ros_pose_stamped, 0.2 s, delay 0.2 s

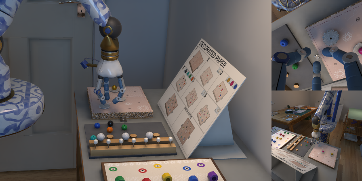R 450 74 858, 0 1 -100, 82 57 1, 28, tips 0 -22 147, 19 11 147, -19 11 147. Base. Camera 254 -1365 1474, 18 91 -37, 98 -18 5
pose: {position: {x: 0.4496, y: 0.0738, z: 0.8582}, orientation: {x: -0.464, y: -0.886, z: -0.004, w: 0.000}}
gripper: {position: 0.0282}
thumb: {thumb_x: 0.0000, thumb_y: -0.0223, thumb_z: 0.1466}
index: {index_x: 0.0188, index_y: 0.0110, index_z: 0.1467}
middle: {middle_x: -0.0193, middle_y: 0.0112, middle_z: 0.1469}
base: {forward: 0.0000, left: 0.0000, turn_left: 0.000}

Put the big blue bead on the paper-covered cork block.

pose: {position: {x: 0.4103, y: 0.0023, z: 0.8446}, orientation: {x: -0.463, y: -0.886, z: 0.000, w: 0.001}}
gripper: {position: 0.0283}
index: {index_x: 0.0180, index_y: 0.0105, index_z: 0.1467}
middle: {middle_x: -0.0194, middle_y: 0.0111, middle_z: 0.1468}
base: {forward: 0.0001, left: 0.0000, turn_left: 0.000}
